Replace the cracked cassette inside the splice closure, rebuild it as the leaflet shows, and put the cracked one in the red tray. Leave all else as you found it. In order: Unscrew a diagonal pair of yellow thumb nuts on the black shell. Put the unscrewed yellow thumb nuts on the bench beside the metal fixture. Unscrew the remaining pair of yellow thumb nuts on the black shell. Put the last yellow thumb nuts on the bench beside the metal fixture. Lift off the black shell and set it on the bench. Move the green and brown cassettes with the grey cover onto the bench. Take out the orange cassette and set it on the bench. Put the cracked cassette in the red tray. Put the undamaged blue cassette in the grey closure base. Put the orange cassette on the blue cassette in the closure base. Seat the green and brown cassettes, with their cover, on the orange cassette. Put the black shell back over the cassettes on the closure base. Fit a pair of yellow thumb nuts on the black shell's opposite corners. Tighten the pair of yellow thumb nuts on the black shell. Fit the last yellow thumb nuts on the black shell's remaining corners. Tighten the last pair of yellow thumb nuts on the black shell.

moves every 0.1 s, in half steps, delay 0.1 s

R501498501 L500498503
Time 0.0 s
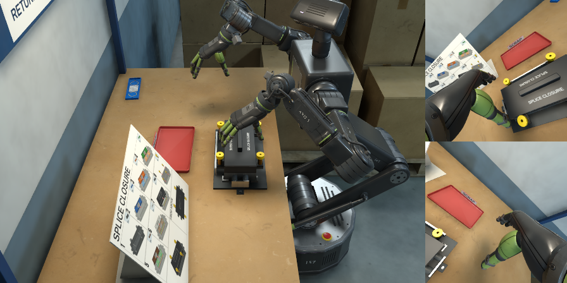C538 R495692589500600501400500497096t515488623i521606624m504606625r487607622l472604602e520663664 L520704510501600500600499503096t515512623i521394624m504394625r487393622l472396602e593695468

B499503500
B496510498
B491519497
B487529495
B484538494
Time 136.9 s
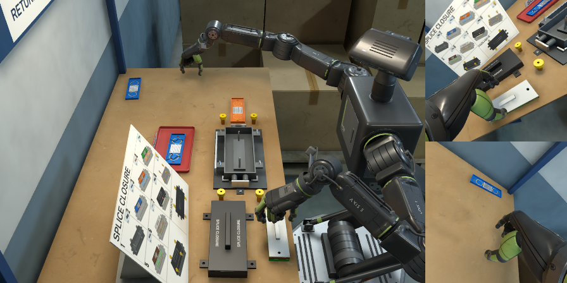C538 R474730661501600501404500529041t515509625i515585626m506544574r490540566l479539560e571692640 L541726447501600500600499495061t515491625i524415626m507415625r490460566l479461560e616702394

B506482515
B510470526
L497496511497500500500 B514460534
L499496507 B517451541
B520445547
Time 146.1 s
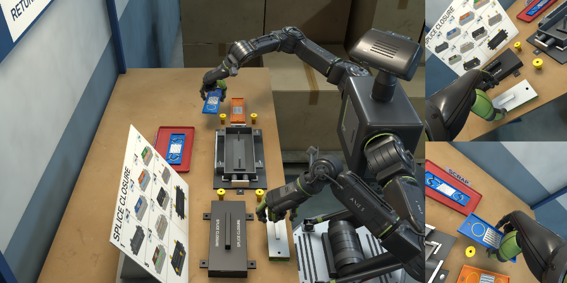C538 R500721588499600500401499516034t515514624i515581625m507544565r490542558l479541553e573686640 L541726447501600500600499495061t515491625i524415626m507415625r490460566l479461560e616702395

R540498396499494499500e463482455
R540496396499494499500e460480447
R540496396500494500500e460482444
R540498396500494500500e460484438
R541500398499494499500e461484431
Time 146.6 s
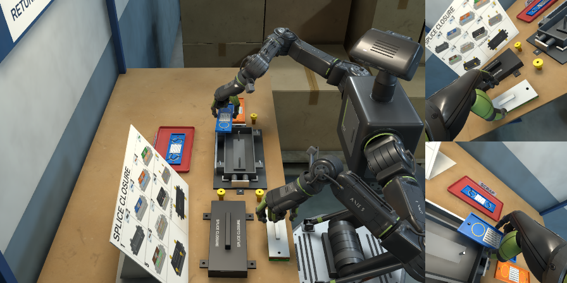C538 R510721559499600500401499511034t514514624i515581625m507544565r490542558l479541553e562681626 L541726447501600500600499495061t515491625i524415626m507415625r490460566l479461560e616702395

R540498399497494500500e465484427
R536498406497494500500e470486425
R528508432
R517518460500498500500
R508516486500498500500
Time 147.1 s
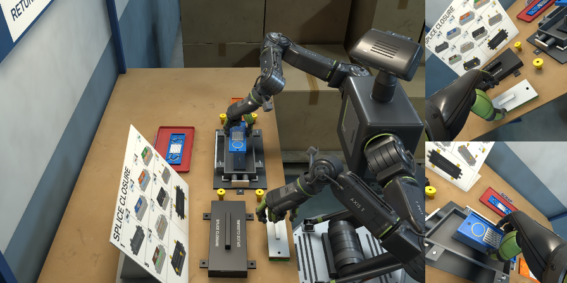C538 R519722535499600499400499506034t514514624i515581625m507544565r490542558l479541553e555679610 L541726447501600500600499495061t515491625i524415626m507415625r490460566l479461560e616702395

R503504497
hold
R501498501
hold
hold
R501500504
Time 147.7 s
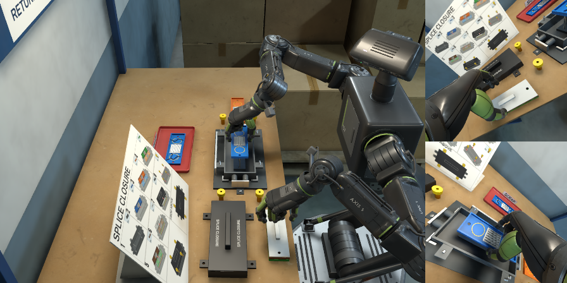C538 R519724534499600499400499506034t514514624i515581625m507544565r490542558l479541553e554679609 L541726447501600500600499495061t515491625i524415626m507415625r490460566l479461560e616702395

hold
hold
R500498503
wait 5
R501506504
R503514506501498501500
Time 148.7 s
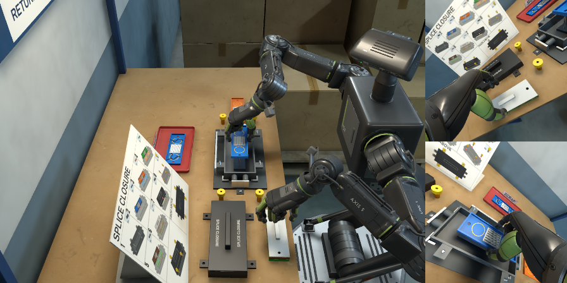C538 R519725534499600499400499506034t514514624i515581625m507544565r490542558l479541553e555680610 L541726447501600500600499495061t515491625i524415626m507415625r490460566l479461560e616702395

R503512506
R501506504
R500502503
R499500501
R500500500
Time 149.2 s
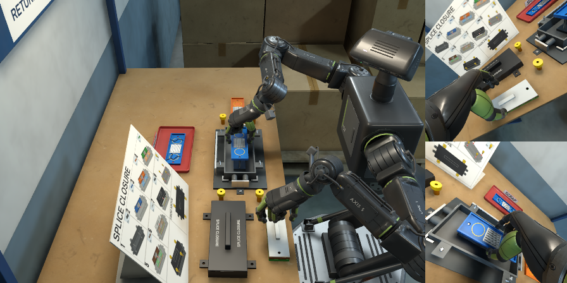C538 R519727535499600500400499505034t514514624i515581625m507544565r490542558l479541553e554681610 L541726447501600500600499495061t515491625i524415626m507415625r490460566l479461560e616702395

hold
R503500500
R504502501
R503506503
R500508503
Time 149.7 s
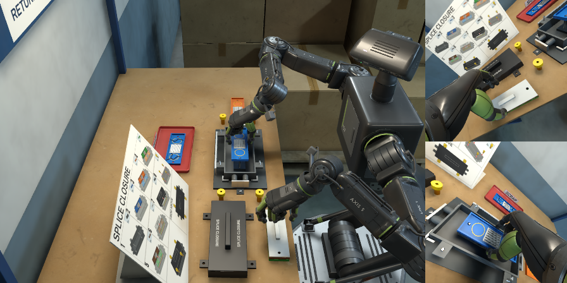C538 R519728534499600500400499505034t514514624i515581625m507544565r490542558l479541553e554681610 L541726447501600500600499495061t515491625i524415626m507415625r490460566l479461560e616702395

hold
hold
hold
hold
hold
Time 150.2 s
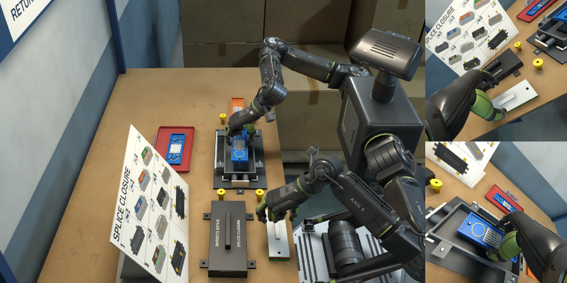C538 R519729534499600500400499505034t514514624i515581625m507544565r490542558l479541553e554682610 L541726447501600500600499495061t515491625i524415626m507415625r490460566l479461560e616702395

R500512503
R500524503
R501530501
R501528501t501506500
R501526501
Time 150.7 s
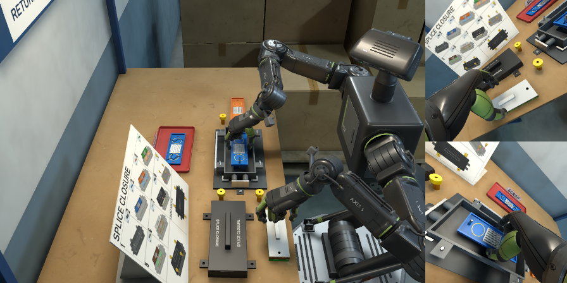C538 R519735535499600500400499505034t514514624i515581625m507544565r490542558l479541553e553685610 L541726447501600500600499495061t515491625i524415626m507415625r490460566l479461560e616702395

R501518501
R503510503
hold
hold
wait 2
Rt500503500i500497500
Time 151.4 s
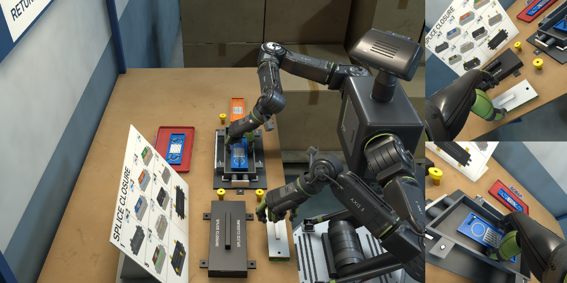C538 R519738535499600500400499505034t515513625i515581625m507544565r490542558l479541553e553687610 L541726447501600500600499495061t515491625i524415626m507415625r490460566l479461560e616702395

Rt499500500i500499500
R501500501t500498500i500502500
Ri500501500
R501488501
R501468501e504476499
R501448501
R501436501m500500503r500500502l500500502
R502432513m500499506r500499504l500500503
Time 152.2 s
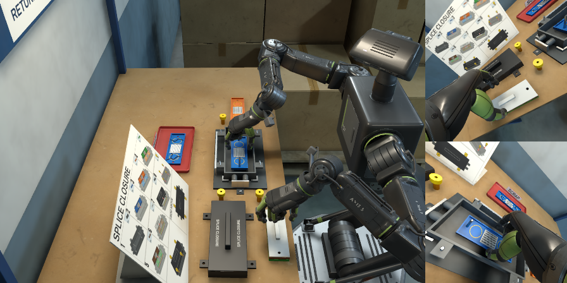C538 R519732535499600500400499505036t515512625i515582625m507544565r490542558l479541553e554683610 L541726447501600500600499495061t515491625i524415626m507415625r490460566l479461560e616702395

R502432527m500500506r500499504
R502450555m500500505r500499505l500500503
R502480586m500500503r500499503e536500575
R502500606m500500502r500500502e548512591
R505506612r500500502l500499501e553520589
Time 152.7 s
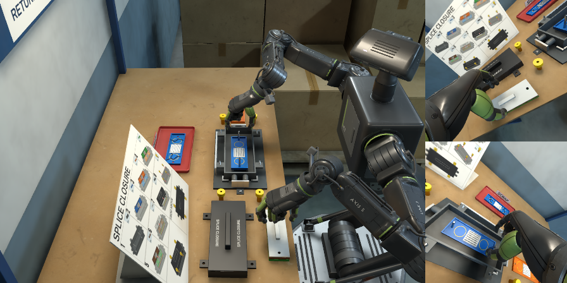C538 R519719549499600500400499505036t515512625i515582625m507543573r490540565l478541557e563679626 L541726447501600500600499495061t515491625i524415626m507415625r490460566l479461560e616702395

R504506610m500500501e560524587
R505506609501500499500e566524581
R505508609l501500501e570526574
R503506609e573526566
R503508609
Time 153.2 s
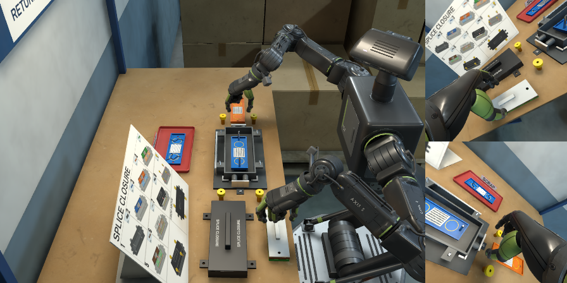C538 R521721578499600500400499505036t515512625i515582625m507543574r490540566l479540559e582686647 L541726447501600500600499495061t515491625i524415626m507415625r490460566l479461560e616702395

R504508610l500499501
R504520602
R502542586501502499500
R503556559
R502554530
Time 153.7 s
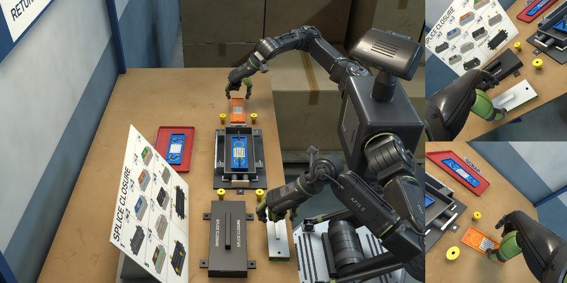C538 R522728605500600500400500505036t515512625i515582625m507543574r490540566l479539560e600695658 L541726447501600500600499495061t515491625i524415626m507415625r490460566l479461560e616702395

R500536508
R500516500
hold
hold
hold
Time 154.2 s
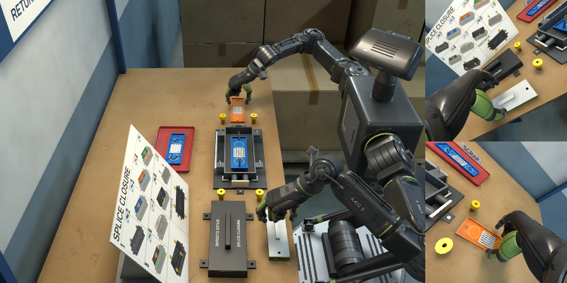C538 R523735607500600500400500505036t515512625i515582625m507543574r490540566l479539560e601696659 L541726447501600500600499495061t515491625i524415626m507415625r490460566l479461560e616702395

hold
R497498500
hold
R499498499
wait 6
R499518501499500501500t500495500i500504500
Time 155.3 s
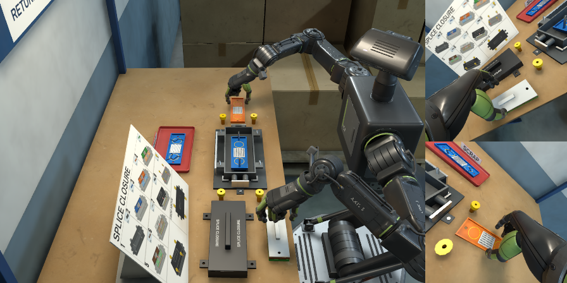C538 R522734607500600500400500505036t515512625i515582625m507543574r490540566l479539560e601696659 L541726447501600500600499495061t515491625i524415626m507415625r490460566l479461560e616702395

R499538501
R501542501t500496500
R501534501
R500520500
hold
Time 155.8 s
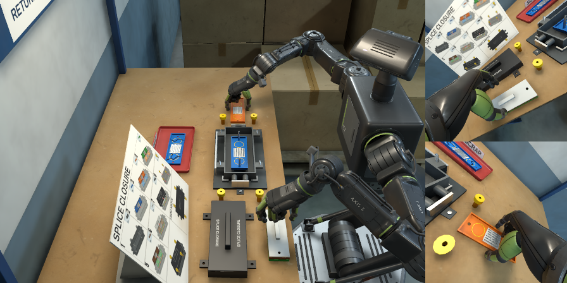C538 R522743607499600500400499505043t514507625i515586625m507543574r490540566l479539560e602699659 L541726447501600500600499495061t515491625i524415626m507415625r490460566l479461560e616702395

hold
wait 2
Rt501510500i500490500
Rt501504500i500496500m500500499r500500499l500500499
Rt501507500i500494500m500500497r500500497l501500497
Rt501509500i500496500
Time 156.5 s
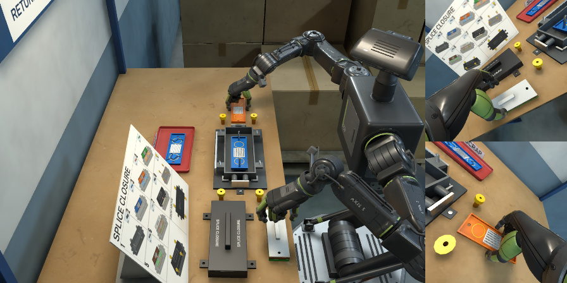C538 R522743606500600500400500505039t514508624i515580626m507543574r490540566l479539559e602699659 L542726447501600500600499495061t515491625i524415626m507415625r490460566l479461560e616702395

R499504501m500500497r500500497l501500497
R499502501t501509499i500495499m500500497r500500497l500500497
Rt501509499m500500497
R499500501t501509499i501495499m500500497r500500497l500501498
R499498501i501494500m500500497r500501498
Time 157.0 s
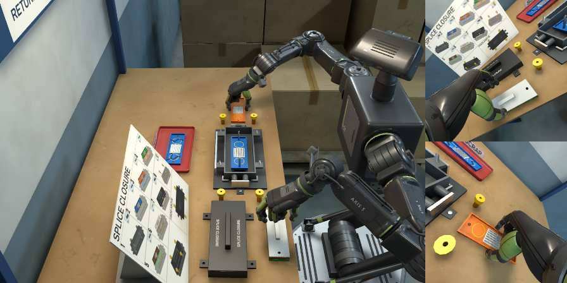C538 R522743607500600500400500505035t515512624i515579625m507544568r491540561l479539554e602699659 L541726447501600500600499495061t515491625i524415626m507415625r490460566l479461560e616702395

R497494500l500501499
R500484500t500507500m500501498r499501499l500501499
R500470500e500488500
R500456500e499482499
R500448500i500493499r500501499e500480500
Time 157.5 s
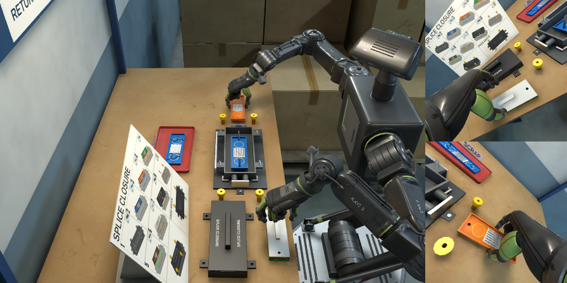C538 R522737607499600500400499505035t514512624i515579626m507544565r490541559l479541553e601696659 L541726447501600500600499495061t515491625i524415626m507415625r490460566l479461560e616702395

R501446499e494486497
R500442497e491486497
R500450477499500499500e479480490
R497458443
R498472414
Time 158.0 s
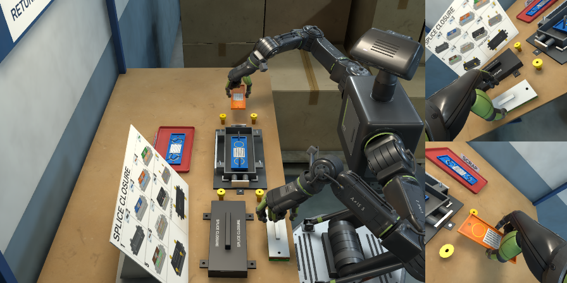C538 R522724601499600499400500506035t514512624i515579625m507545565r490542558l479541553e596691656 L541726448501600500600499495061t515491625i524415626m507415625r490460566l479461560e616702395

R496484398
R496494393
R497498391500498500500e422474440
R499496393e426470433
R498494394e427472423
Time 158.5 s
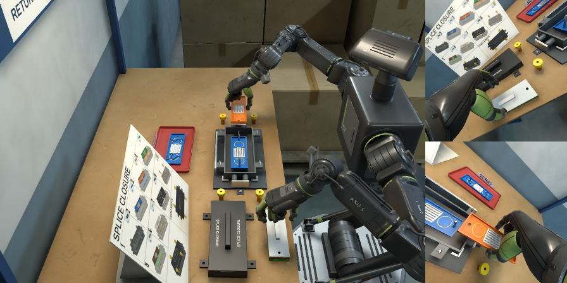C538 R520721572500600500400500505035t514512624i515579625m507545565r490542558l479541553e575684641 L541726447501600500600499495061t515491625i524415626m507415625r490460566l479461560e616702395

R498496394e431476416
R498498394e438478412
R498496394499500499500
R499494395
R499502415
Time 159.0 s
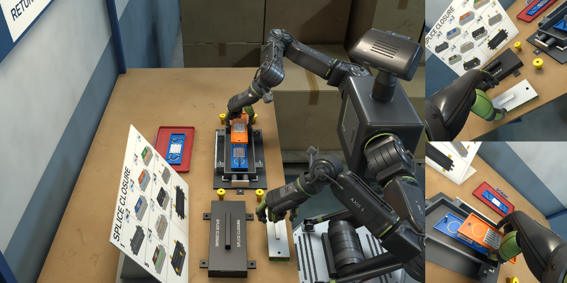C538 R519721542501600500400501505035t514512624i515579625m507545565r490542558l479541553e558679617 L541726447501600500600499495061t515491625i524415626m507415625r490460566l479461560e616702395

R499516446
R501520473
hold
hold
hold
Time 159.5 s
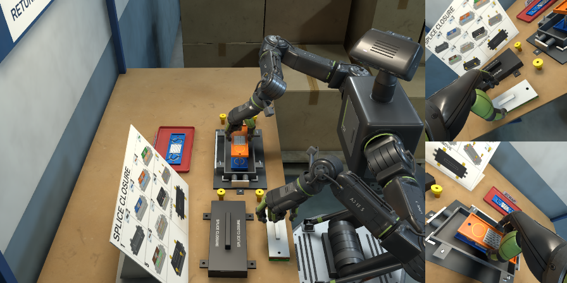C538 R519724534500600499400500505035t514512624i515579625m507545565r490542558l479541553e554680610 L541726447501600500600499495061t515491625i524415626m507415625r490460566l479461560e616702395

hold
hold
hold
R501498504
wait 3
Rt499507500i501494500
hold
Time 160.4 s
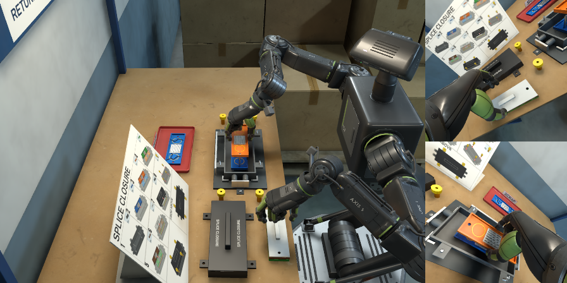C538 R519724534500600499400500505035t514512624i515579625m507545565r490542558l479541553e555680610 L541726447501600500600499495061t515491625i524415626m507415625r490460566l479461560e616702395

hold
R501506501503498500500
R500514500
R500514500
R501508501
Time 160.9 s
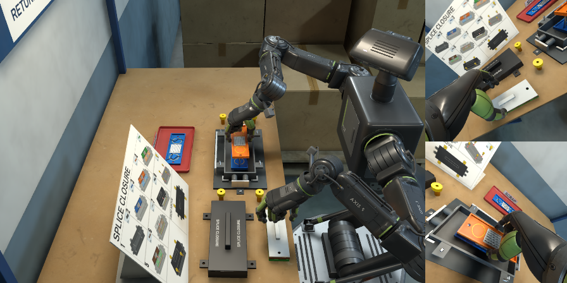C538 R519726534501600501400500504035t513512625i515579626m507545565r490542558l479541553e554681609 L541726447501600500600499495061t515491625i524415626m507415625r490460566l479461560e616702395

R503504503
R501502504
R500500503
R499500501
R500500500t501507499i500493499
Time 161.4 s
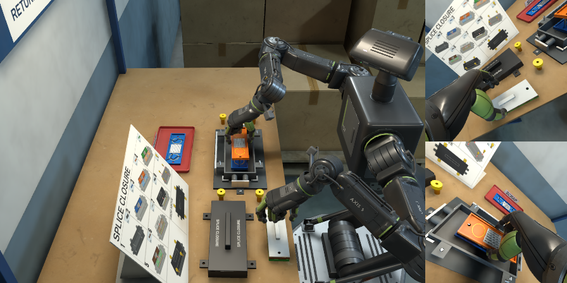C538 R519727534500600501400500504035t513512625i515579626m507545565r490542558l479541553e554681610 L541726447501600500600499495061t515491625i524415626m507415625r490460566l479461560e616702395

R501502499
R503502500
R503500503
R501504504
R500508503
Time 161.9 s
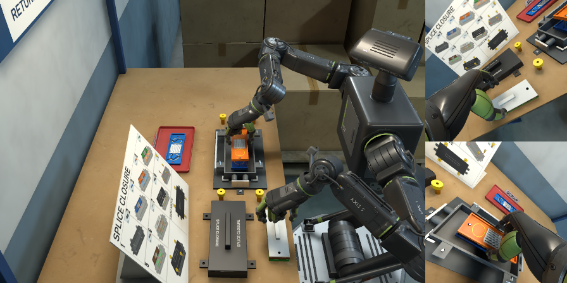C538 R519728534500600501400500504034t514512624i515579625m507545565r490542558l479541553e554682609 L541726447501600500600499495061t515491625i524415626m507415625r490460566l479461560e616702395

hold
R501500501
hold
hold
hold
R501512501e500500500
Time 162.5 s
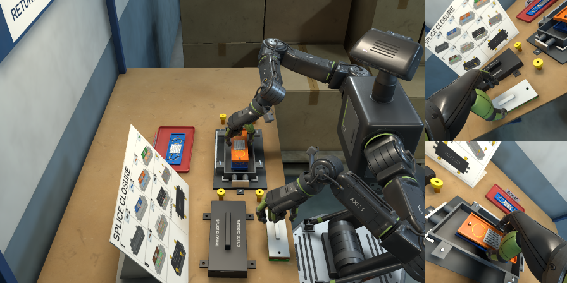C538 R519729534500600501400500504035t514512624i515579625m507545565r490542558l479541553e554682610 L541726447501600500600499495061t515491625i524415626m507415625r490460566l479461560e616702395

R501526501e499506499
R501528501
R501524501
R500514503
hold
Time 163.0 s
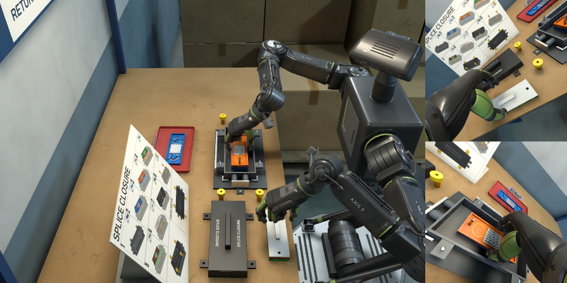C538 R519736534500600501400500504035t514512624i515579625m507545565r490542558l479541553e553685610 L541726447501600500600499495061t515491625i524415626m507415625r490460566l479461560e616702395

hold
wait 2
L503512500t500502500i500498500m500498500
L503528500
L503540500500500503500
L501542499
